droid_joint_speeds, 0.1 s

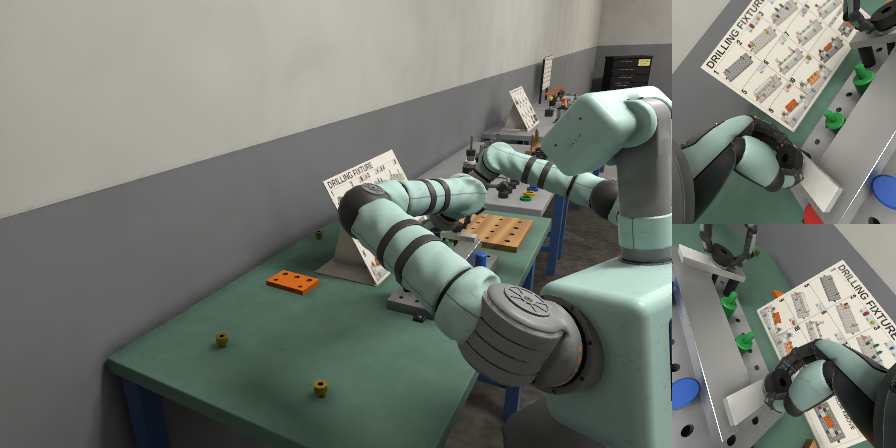R joints 89 54 -53 61 126 -86 -9, 671 -213 117, -1 -1 -100, 54 84 -1, 27, tips 13 20 104, 20 60 105, 5 61 104. L joints 116 35 -85 95 105 -108 137, 551 -7 117, 0 0 -100, -96 -30 0, 28, tips 12 -20 104, 20 -60 105, 5 -61 105. Torso joints 175. Base. Camera -257 661 589, 83 -45 -34, -49 -87 -4

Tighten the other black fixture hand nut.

[0.24, 0.42, -0.68, 1.06, -1.50, 0.61, 2.85, 0.85, -0.001, 0.011, 0.001, 0.000, -0.011, 0.002, 0.004, -0.012, -0.009, -0.74, 0.44, 0.76, 0.30, -0.72, 1.11, -2.71, 0.84, 0.000, 0.000, 0.000, 0.000, 0.000, 0.000, 0.000, 0.000, 0.000, 0.000, 0.000, 0.000, 0.00]
